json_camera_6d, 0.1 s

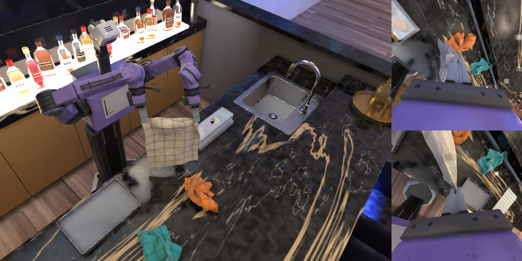R -224 -49 1213, 13 87 48, 12 47 -88, 3. L 4 -53 1257, 14 87 48, 12 47 -88, 2. Base. Camera 1261, 8 -68 -73
{"right": {"position": [-0.224, -0.049, 1.213], "rotation": [0.984, -0.175, 0.041, 0.120, 0.467, -0.876], "gripper": 0.003}, "left": {"position": [0.004, -0.053, 1.257], "rotation": [0.983, -0.181, 0.036, 0.118, 0.468, -0.876], "gripper": 0.002}, "base": [0.000, 0.000, 0.000]}

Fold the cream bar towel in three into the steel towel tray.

{"right": {"position": [-0.217, -0.032, 1.189], "rotation": [0.949, -0.279, 0.144, 0.258, 0.432, -0.864], "gripper": 0.000}, "left": {"position": [0.004, -0.058, 1.254], "rotation": [0.948, -0.283, 0.143, 0.259, 0.431, -0.864], "gripper": 0.001}, "base": [0.000, 0.000, 0.000]}
